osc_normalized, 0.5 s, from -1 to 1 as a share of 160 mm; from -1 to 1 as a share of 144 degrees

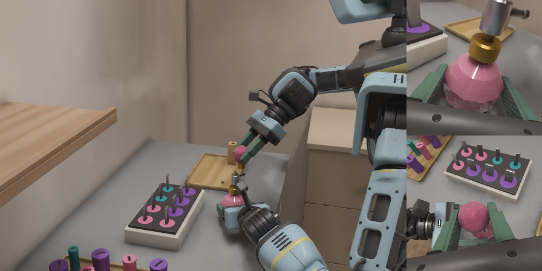R 421 107 186, 52 50 -70, 70 -72 0, 38. L 430 118 36, 58 -76 -27, -79 -61 0, 75. Base. Camera 83 1128 660, 37 -85 -37, -92 -40 0

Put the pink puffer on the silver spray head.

[0.063, 0.062, -0.053, 0.000, 0.000, 0.000, 0.39, 0.000, 0.000, 0.000, 0.000, 0.000, 0.000, -0.18, 0.000, 0.000, 0.000]
